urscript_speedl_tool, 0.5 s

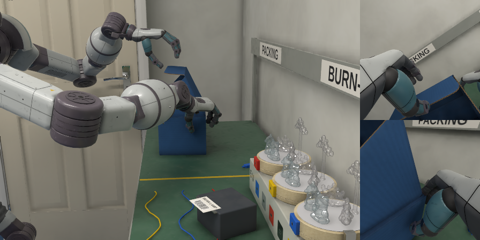R 70 413 1505, 1 86 50, 88 -25 40, 59, tips 22 18 154, 29 97 154, 6 98 154. L -53 170 1623, 51 86 -1, -86 51 2, 55, tips 21 -20 153, 30 -95 155, 6 -96 154. Base. Camera 538, -1 25 97, 100 2 0

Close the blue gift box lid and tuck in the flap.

speedl(in_tool([0.000, 0.000, 0.000, 0.00, 0.00, 0.00]), a=5) # right
rq_move(126) # right
set_thumb([0.000, 0.000, 0.000]) # right
set_index([0.000, 0.002, 0.001]) # right
set_middle([0.000, 0.000, 0.000]) # right
speedl(in_tool([-0.001, -0.113, 0.034, -0.42, 0.01, 0.01]), a=5) # left
rq_move(137) # left
set_thumb([0.000, 0.000, 0.000]) # left
set_index([0.000, 0.000, 0.000]) # left
set_middle([0.000, 0.000, 0.000]) # left
set_base([0.000, 0.000, 0.000])
